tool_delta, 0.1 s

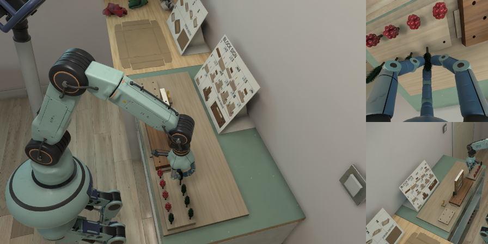R 11 916 564, 0 100 0, 58 0 81, 14, tips 0 -13 145, 14 8 146, -14 8 146. Base. Camera 1033, 2 74 67, 100 -2 0

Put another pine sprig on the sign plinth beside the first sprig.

R503501478500500500486t500512494i482490490m517490490 B500500500
